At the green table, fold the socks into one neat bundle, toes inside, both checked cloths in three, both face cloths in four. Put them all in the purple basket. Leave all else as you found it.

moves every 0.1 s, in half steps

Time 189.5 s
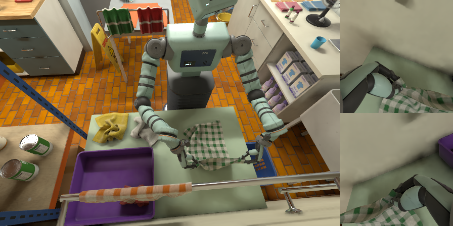C559 R531682291589546501474553419000t513541602i518546605m504542603e462677370 L583682295412546488462448576000t512460602i519455605m503458604e625680386

R501528474508504501500 L503528473506494501500
R500516485 L502516486
L499504497501498498500
L499498502
hold
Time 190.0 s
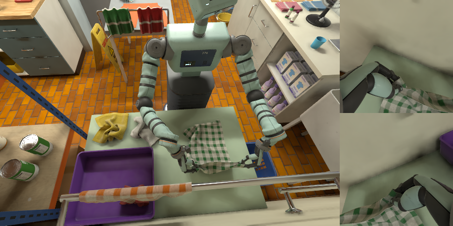C559 R532685288589546501472555421000t513541602i518546605m504542603e465675368 L584685292413547487460446574000t512460602i519455605m503458604e623679384

hold
hold
R500500500
hold
hold
R496502514502502501500 L497502512502500501500
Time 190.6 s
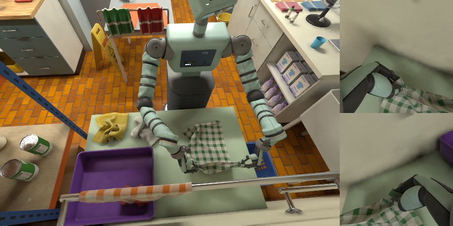C559 R532685288589546500472555421000t513541602i518546605m504542603e465675368 L584685292413547487460446574000t512460602i519455605m503458604e623679384

R494504524 L494506524504500502500
R492508527504500500500 L492506527504500500500
R490510528 L494510528504500500500
R490512528504500500500e489518515 L493512530504500502500
R491514531506500501500e491518516 L493514532506500501500
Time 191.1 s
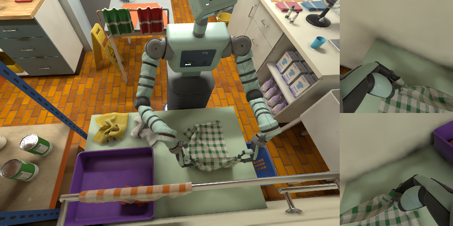C559 R529688295589546502471558424000t513541602i518546605m504542603e461679372 L582688299412547488460443571000t512460602i519455605m503458604e625683388

R491518535506498501500 L492516534506502501500
R492518538506498501500 L492520538506502501500
R492522538506500501500 L491524540506500501500
R491526540506500501500 L491526540506500501500e501526527
R492528538506500501500 L494526539506500501500
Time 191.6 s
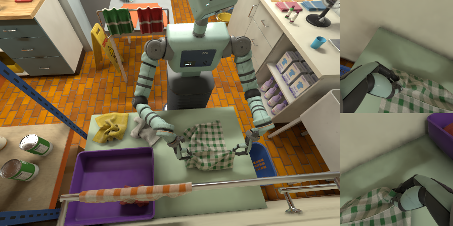C559 R527695305588547504471562427000t513541602i518546605m504542603e456685378 L580695310412547491460439568000t512460602i519455605m503458604e627688395

R493528536506500501500 L494526534506502501500
R494524532504498500500 L494526532
R496524529504498500500 L495524531504500502500
R495524526504500500500 L495522526504500500500
R495522526504500500500 L496522524504500500500
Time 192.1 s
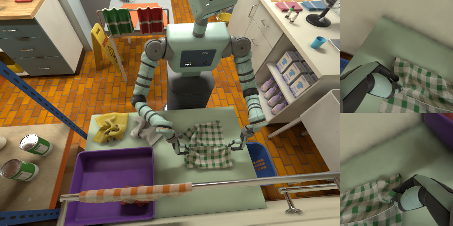C559 R525702313588546506471565430000t513541602i518546605m504542603e453690385 L578702317412547493460436566000t512460602i519455605m503458604e628693402

R496524524 L496524524
R497522523504500502500 L497524523504502502500
R497522521 L497522521504502500500
R497520516504500500500 L499520517504500500500
R500512511 L498510510
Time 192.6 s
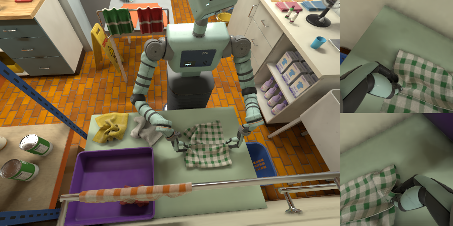C559 R525707318588547508471567432000t513541602i518546605m504542603e451693389 L578707322412547495461434564000t512460602i519455605m503458603e628696407

R500502504
hold
L501500503
hold
R495498507 L501498507
R492500512 L501498512t504480489m501506497
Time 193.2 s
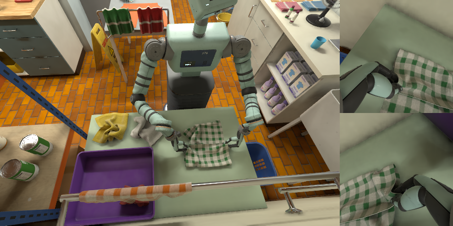C559 R524708319588547508471567432000t513541602i518546605m504542603e450693390 L578708324412547495461433563000t512460602i519455605m503458603e629697408

R493500510t502513494i498486494m500498499 L500498509t503486493i498513494m501503498
R494498504t501500500i499495498m500502501 L500498504t502499499i498504498m501498500
Rt500489502i499503500m500507502 L501498503t501510502i499496500m500492502
R497498501i500501500m500506502 L501498503i498497500m500495501
R497496501t500483502i499505499m500511502 L504496502t501516503i498493500m500490502
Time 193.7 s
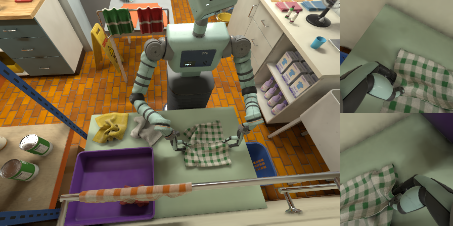C559 R523708320588547508471567432003t513533604i518549606m504547605e449693391 L578708324412547495461433563003t513468604i519452605m503452605e629697409

R497494503t500489501i500502499m500507501 Lt500508501i499496500m500496500
Rt500491501i500506500m500508501 L502496501t500507500i499494500m500494500
R497498501t500498500i500503500m500503500 L501496503t500501500i500498500m500499500
R496496500t500498500i500504500m500503500 L503496503t500503500i500496500m500497500
R493496501i500502500 L505496502i500498500
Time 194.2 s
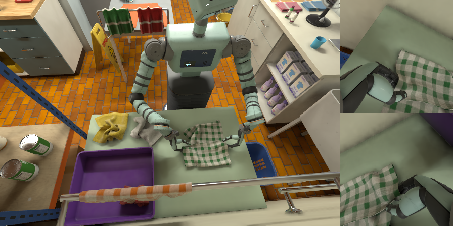C559 R522707320588547508471567432019t513523604i518555605m504555605e448693391 L579707324412547495461433563017t513476604i518446605m503446605e630696409

R488496501t500499500m500501500 L510496502
R484494502 L514494502e501500503
R476492500 L522492505
R467492501 L530492507
R458492501 L541492507
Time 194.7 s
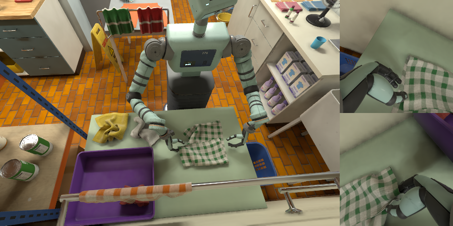C559 R515705320588547508471567432020t513523604i518556605m504556605e444691392 L585705325412547495461433563020t513477604i518445605m503445605e632696410

R456490500e478496510 L543490506
R471494500e490498509 L526492505
hold
hold
L499500502
hold
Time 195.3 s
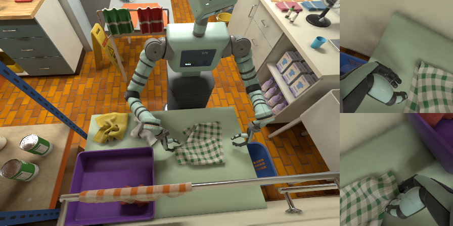C559 R510704319588547508471567432020t513523604i518556605m504556605e442690394 L590704326412547495461433563020t513477604i518445605m503445605e636694411

hold
hold
R500488509495490507500i500501500 L502488505495508491500t500501500i500499500m500499500
R501476513489482515500t500499500i500502500m500501500 L504478511491518485500t500502500i500498500m500498500
R500474515488480517500 L502476514492520483500
R500476515488480517500t500498500m500502500 L501476513492520483500t500502500i500498500m500498500
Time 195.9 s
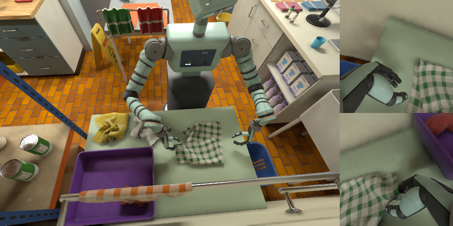C559 R510701322583555514473560425022t513522604i518557605m504557606e440687391 L591701328416555501462440570022t513478604i518443605m503443605e638691410

R500476515488480517500i500501500 L501476513491520481500
R502478516489480515500t500498500i500501500m500502500 L500476515491520481500t500502500i500498500m500498500
R501478513489480515500i500501500 L499480517492522483500
R502478516490478517500t500498500i500502500m500502500 L497480516492522483500t500502500i500498500m500498500e507488490
R502482516490478517500 L498482514492520483500i500499500
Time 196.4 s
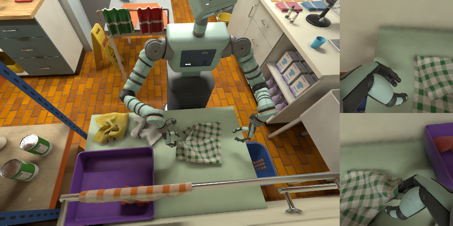C559 R510695326569569522480548414026t513520604i518559605m503559606e437682387 L591695332429569512468453582027t512480604i518441605m503441605e642687407

R502484516489480515500t500498500m500502500 L497484516492520483500t500502500i500499500
R502486516489480515500i500501500 L496484518492520483500i500499500m500499500
R502486516488480517500 L496486520491520481500
R503486517487484520500 L496488520490516478500
R505488518486486522500e505488485 L494488519488514477500
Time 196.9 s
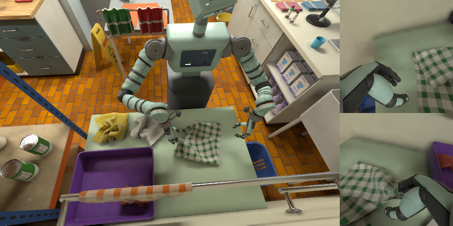C559 R510692330552582525489535407030t513518604i518561605m503561606e436677384 L590692336445582516476466591030t512482604i518439605m503439605e645683406

R505490518486488522500 L491490520489514475500
R508490517486488522500 L488490521489512475500
R510488517485488524500 L486488522489512475500
R511488520483488523500 L485490524489512475500e499490488
R512492518484488521500 L485492524489512475500e497492488
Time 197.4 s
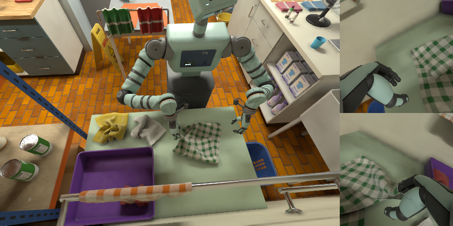C559 R512690334529594516495518402030t513518604i518561605m503561606e437673379 L588689342469594511481482596030t512482604i518439605m503439605e646679403

R512494518486488522500 L481494524489512475500e497488483
R513492519485488524500 L480494526490512474500e496488481
R513494519485488524500 L480494526490514474500e494486480
R515496520486488522500 L478496525489514475500
R515496520487488520500 L480498526490512478500
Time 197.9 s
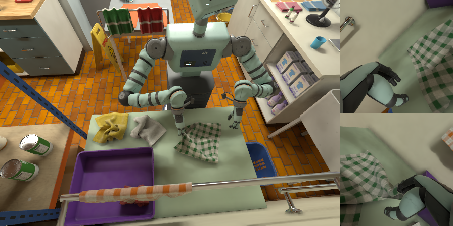C559 R515688339506600504504504400030t513518604i518561605m503561606e442669374 L583688348494600503490497599030t512482604i518439605m503439605e645676398

R510498513492492514500 L488498517493506486500
hold
hold
hold
L499498502
hold
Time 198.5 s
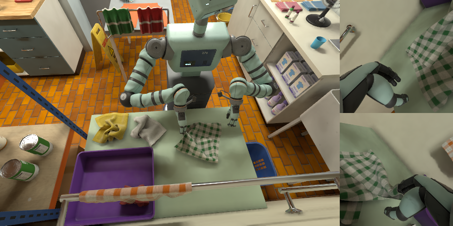C559 R516688340500600500507500400030t513518604i518561605m503561606e444668372 L582688350500600500492500600030t512482604i518439605m503439605e644675397

hold
R498500504 L499500502
hold
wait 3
R502500490t500496500i500503500m500504500
R502500477t500497500i500502500m500503500
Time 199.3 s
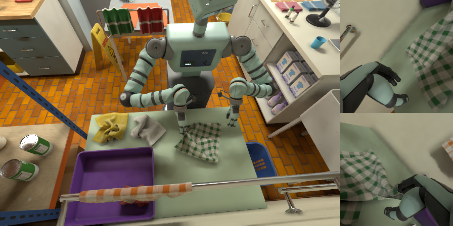C559 R516689339500600500507500400031t513518604i518562605m503561606e444668372 L582688350500600500492500600030t512482604i518439605m503439605e644675397

R502498475t500493500i500506500m500506500
R502498477t500498500i500502500m500502500
R501500478t500493500i500506500m500506500
R503500479t500498500i500502500m500501500
R502498481t500493500i500507500m500506500
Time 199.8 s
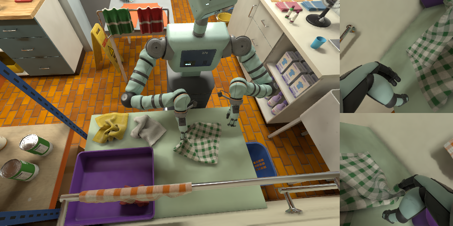C559 R517689332500600501507501400045t512511604i518568605m503568606e446668371 L582688350500600500492500600030t512482604i518439605m503439605e644675397

R501498483t500498500i500502500m500502500
R501498483t500493500i500506500m500507500
R502498486t500498500i500501500m500502500
R500500489t500493500i500506500m500507500e507508499
R500500491t500498500i500502500m500502500
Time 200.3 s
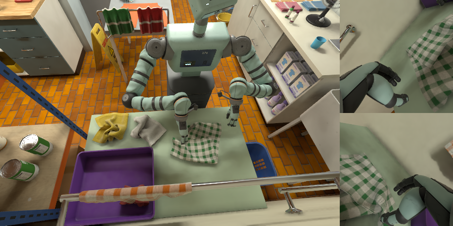C559 R517689327500600501507501400056t512505604i518573606m503574606e447668371 L582688350500600500492500600030t512482604i518439605m503439605e644675396

R501498492t500493500i500507500m500507500
R501498494t501497500i500503500m500502500
R499500497t501493500i499507500m500507500
R500498500t500490499i499509499m500511500
R500498500
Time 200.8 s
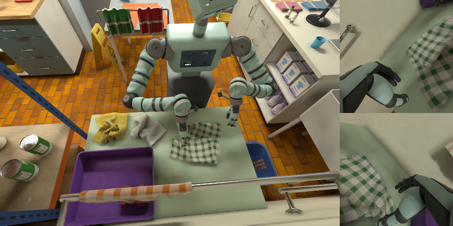C559 R517688325500600500507500400075t513495604i518584606m503583606e448669370 L582688350500600500492500600030t512482604i518439605m503439605e644675396

Rt500494499i500506499m500506499
hold
hold
hold
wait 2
R505500518500494500500t500501500i500499500m500499500 L495500507500502500500
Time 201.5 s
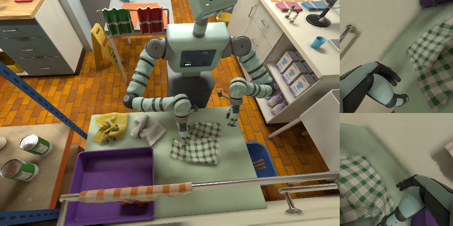C559 R517688325500600500507500400081t513489603i517588605m503589605e448669370 L582688350500600500492500600030t512482604i518439605m503439605e644675396

R509500535500488500500t500506502i500496502m500497501 L491500509t500499500
R511502540500486500500t500502500i500498500m500497500 L491502511500502500500
R510504537500486500500t500506501i500498500m500495500 L491504511500504500500
R511504535500486500500t500505500i500497499 L491504509500504500500i500501500m500501500
R510504533500486500500t500506500i500496500m500495500 L491504509i501500500
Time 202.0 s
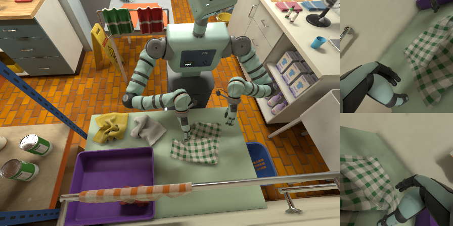C559 R520689335500600500520500402075t513496604i517582606m503584605e446670372 L579689352500600500495500600029t512481604i518439605m503439605e643676396

R509506530500486500500t500505500i500496500m500495500 L491506509500502500500i500501500
R509508530501486498500t500505500i500495500m500495500 L491508509500504500500
R509510528503486499500t500505500m500495500 L492510508
R508510526502486501500t500506500i500496500m500495500 L492510508500502500500
R507510525500486500500t500506500i500495500m500495500 L495510507500502500500t500499500
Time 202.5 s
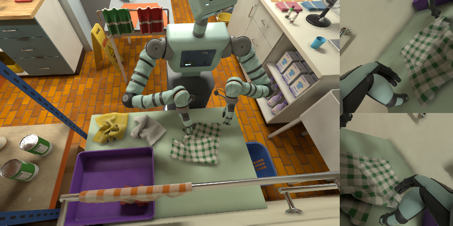C559 R523692342500600500533500406060t513504604i517576605m503577605e445673374 L577692354500600500498500600028t512481604i518440605m503440605e642678397

R506512522500486500500t500505500i500495500m500495500 L495512507500504500500
R504514519500486500500t500505500i500495500m500495500 L495514507t501495499i500503499m500502499
R504514519500486500500t500505500i500495500m500495500 L496514505500502500500t500499500i500501500m500501500
R503514517500486500500t500505500i500495500m500495500 L496514505500502500500t500497500i500502500m500501500
R503516512500486500500t500504500i500495500m500495500 L496516505500504500500t500501501i500500501
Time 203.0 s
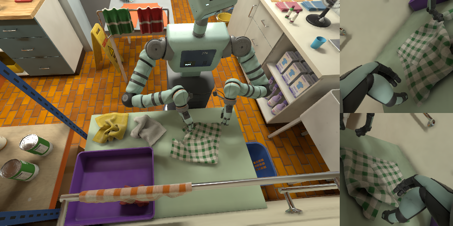C559 R524696347500600500545500411045t513511604i517568605m503569605e443676377 L576696355500600500500500600024t513479604i518442605m503441605e642681399

R502518510500486500500t500504500i501495500m500495500 L498516505
R502518510500486500500t500504500i501495500m500495500 L498516504500502500500
R501518507500486500500t500504500i500495500m500495500 L498518504500502500500
R500520504500488500500t500504500i500495500m500495500 L499522502500502500500
R501528503t500504500m500495500 L499530502
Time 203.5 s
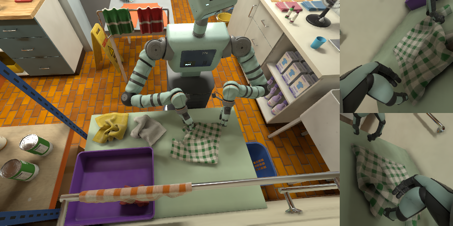C559 R525701349499600500557500418032t513517604i518560605m503562605e441679381 L576701356500600501503499600025t513479605i518442606m503442605e642684403

R499538502500498500500t500504500 L499538502
R499542502t500506499i500495499m500498499 L499540502
R499540502t500501500i500499500m500499500 L501538503
R499528502t500503499i500497499m500498499e500520520 L501528503
R499516502t500499500i500502500m500500501 L501518503
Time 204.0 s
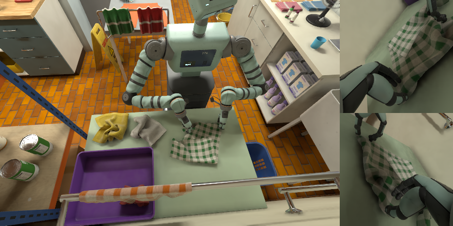C559 R524711349499600500557501418023t513522604i518556605m503558605e441684386 L576711356500600501503499600025t513479605i518442606m503442605e642687408

R501512503 L499512502
R501510503 L499510502
R499506502 L499506502
hold
L501506503i500499500
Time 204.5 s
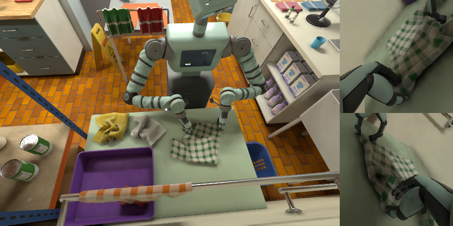C559 R525713349500600500557500418024t513521604i518558605m503558605e441685387 L576713356500600500503500600025t513479605i518442605m503442605e642688409

hold
Ri500500501
Rm500501500
hold
L499504502t500500499
Rt500501501i500499500m500499500 L499502502t500499499i500501500m500502500
Rt500503500i500496499 Lt500495499i500502500m500501500
Rt501509498i500492498m500497499 L499502502500500500500t500491498i500505499m500502499
R499502502t501513497i499490498m500495499 Lt501486497i500508498m500503499
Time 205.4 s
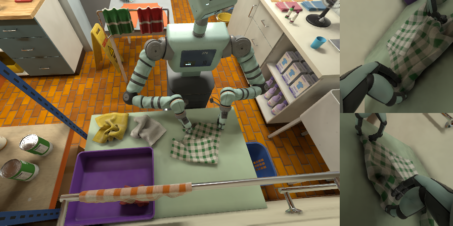C559 R525713349500600500557500418022t513522604i518556605m503557605e441685387 L575713356500600500503500600021t513477604i517443605m503443605e642688409

Rt500509498i500494499
Rt500506499i500496499 Lt501492498i500505499m500503500
Ri500497499m500498500 Lt500494498i500504499m500503499
Rt500503499i500496499m500498500 Lt500494498i500505499m500504499
Rm500498500
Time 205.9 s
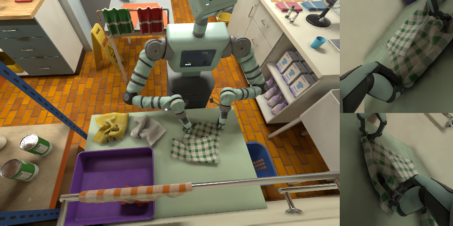C559 R525714349499600500557500418003t514533602i518547603m503552604e441685387 L575713356500600500503500600002t514464601i518451603m503448603e642688409

Rt500504499i500497500m500497500 Lt501493498i500506499m500503500
Rt501506498i500496499m500497499 Lt501491497i499508498m500503500
Rt501509497i499494498m500496499 Lt501488495i499510496m500504499
Rt501511496i499492497m500495499 Lt502486494i499511496m501505499
Rt501509496m500497499 Lt502487495i500510496
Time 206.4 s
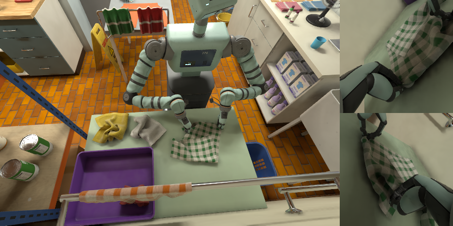C559 R525714349499600500557501418000t513538601i517545603m503547603e441685387 L575713356500600500503500600000t513463602i517452604m503451603e642688409

Rt500492503i501504502m500504502 Lt501489496i500509497
Rt501498501i501500500m500502501 Lt502487495i500511496
Rt500494503i501502501m500502502 Lm500505498
Rt500499501i500501500m500501501
Rt501505499i499497499m500499500 Lt501488495
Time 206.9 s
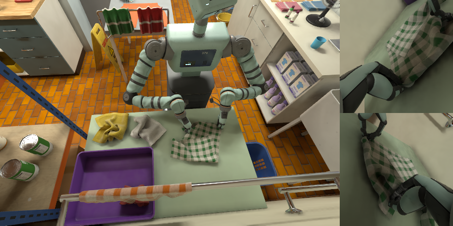C559 R525713349499600500557500418001t513533603i518546604m503548604e441685387 L575713356500600500503500600000t514463602i518451605m504452604e642688409

Rt502514495i499491497m500496499 Lt501486493i499513495m500505498
Rt503521490i499486494m500493497 Lt502481490i499516493m500506497
Rt503520489i499486493m500493497 Lt502480490i499517493
Rt503519490i499485493
Rt500493503i500501501m500502502 Lm500506498
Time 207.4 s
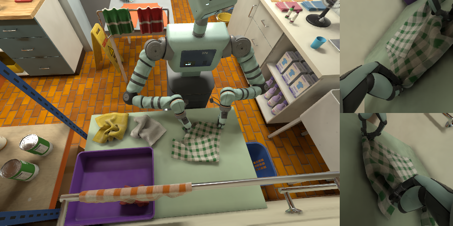C559 R525714349499600500557500418000t512542600i519542603m503544603e441685387 L575713356500600500503500600000t513463602i516451605m504453603e642688409

Rt501494504i498500502m500499502 Lt503480489
Ri499499501 Lt503479489i501518492
Rt501500502i499496500m500496501 Lm501506497
Rt501502501i500495499m500495500
Rt501503500m500495500
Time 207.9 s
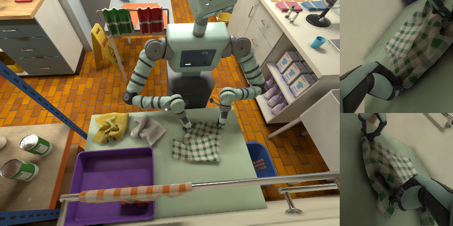C559 R525713349500600500557500418000t511537605i518543606m503541605e441685387 L575713356500600500503500600000t513463602i515452605m504453604e642688409

Rt502507498i499495498m501498499
Rt503518493i498488495m501494497
R499500502t505527487i497482491m501491495 L499500502
Rt505528486i497480490m501491495
hold
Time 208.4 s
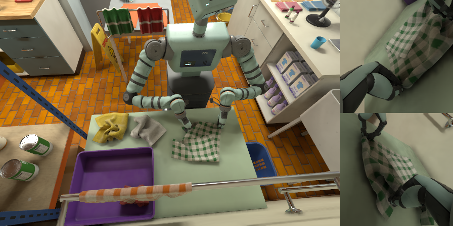C559 R525713349499600500557501418000t512541604i518539605m504540605e441685387 L575713356500600500503500600000t513463602i515452605m504453604e642688409

Rm500490494
hold
hold
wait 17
R499492502t505525487m501491495
R499484502t504517491i498489494m501494496
